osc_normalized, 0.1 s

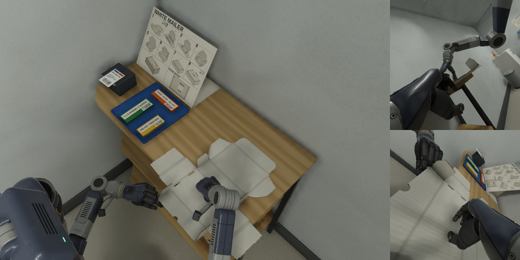R 539 -32 866, 16 -2 -99, 13 99 0, 15, tips 13 25 123, 15 65 124, 7 43 73, -10 40 65, -21 39 58. L 390 86 827, 45 -70 -56, -29 48 -83, 21, tips 15 -19 124, 16 -67 125, 6 -43 74, -10 -40 66, -21 -39 59. Base. Camera 138 -394 2019, 41 43 -80, 73 -68 0

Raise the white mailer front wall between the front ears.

[0.000, 0.000, 0.000, 0.000, 0.000, 0.000, 0.52, 0.000, 0.000, 0.000, 0.000, 0.000, 0.000, 0.000, 0.000, 0.000, 0.000, 0.000, 0.000, 0.000, 0.000, 0.000, 0.018, 0.004, 0.074, 0.061, 0.036, -0.008, 0.47, 0.000, 0.000, 0.000, -0.003, -0.015, -0.004, 0.000, 0.000, 0.000, 0.000, 0.000, 0.000, 0.000, 0.000, 0.000, 0.000, 0.000, 0.000]
